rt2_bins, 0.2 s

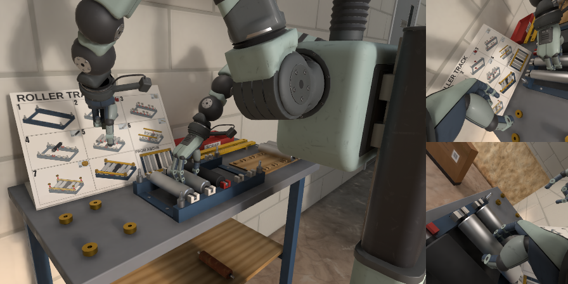R 368 142 49, -1 0 -100, 1 100 0, 31, tips 13 17 104, 20 60 106, 5 60 105, -8 36 47. L 400 337 192, 0 -1 -100, -91 42 0, 29, tips 13 -11 104, 12 -67 105, 5 -37 62, -8 -34 55. Base. Camera -191 614 375, 67 -68 -29, -71 -71 2

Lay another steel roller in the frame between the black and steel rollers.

0 128 128 126 128 128 128 205 128 129 128 128 127 128 128 127 128 128 128 128 128 128 128 128 128 128 165 128 128 128 128 128 128 128 128 128 128 128 128 128 128 128
